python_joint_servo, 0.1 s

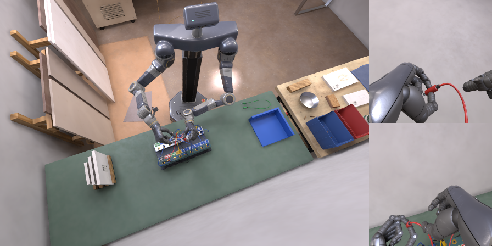R joints 54 64 -57 85 88 -43 34, 637 -185 1161, 28 85 -45, 95 -18 25, 15, tips 15 26 124, 15 68 125, 7 43 74, -10 41 66, -22 39 59. L joints -4 62 -84 64 -57 -74 152, 653 -109 1129, 90 -44 -3, -30 -57 -77, 1, tips 18 -35 106, 19 -56 107, 7 -45 63, -10 -43 56, -22 -42 51. Torso joints 589. Base. Camera 898 -151 2131, -35 4 -94, 7 100 1
right.servo_j([0.941, 1.121, -0.995, 1.479, 1.532, -0.758, 0.590])
right.gripper.move(0.015)
right.move_thumb(0.015, 0.026, 0.124)
right.move_index(0.015, 0.068, 0.125)
right.move_middle(0.007, 0.043, 0.074)
right.move_ring(-0.010, 0.041, 0.066)
right.move_little(-0.022, 0.039, 0.059)
left.servo_j([-0.070, 1.081, -1.468, 1.125, -1.002, -1.289, 2.648])
left.gripper.move(0.001)
left.move_thumb(0.018, -0.035, 0.106)
left.move_index(0.019, -0.056, 0.107)
left.move_middle(0.007, -0.045, 0.063)
left.move_ring(-0.010, -0.043, 0.056)
left.move_little(-0.022, -0.042, 0.051)
torso.move(0.589)
base.move(0.000, 0.000, 0.000)

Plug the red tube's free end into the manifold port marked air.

right.servo_j([0.948, 1.051, -1.026, 1.550, 1.513, -0.674, 0.623])
right.move_middle(0.007, 0.043, 0.075)
right.move_little(-0.021, 0.039, 0.059)
left.servo_j([-0.070, 1.080, -1.468, 1.123, -1.001, -1.289, 2.648])
left.gripper.move(0.000)
left.move_thumb(0.020, -0.050, 0.098)
left.move_index(0.022, -0.041, 0.098)
left.move_ring(-0.011, -0.042, 0.056)
left.move_little(-0.021, -0.041, 0.051)
torso.move(0.590)
